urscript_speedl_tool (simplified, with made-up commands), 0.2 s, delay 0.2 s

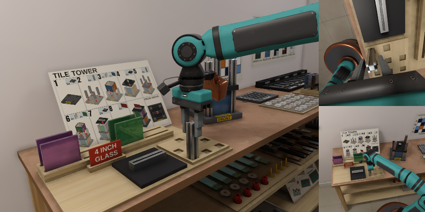R 78 268 685, 0 100 0, -61 0 79, 38. Base. Camera 371, -1 27 96, 100 5 0

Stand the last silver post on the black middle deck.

speedl(in_tool([0.000, -0.002, 0.001, 0.00, 0.00, 0.00]), a=5)
rq_move(249)
set_base([0.000, 0.000, 0.00])
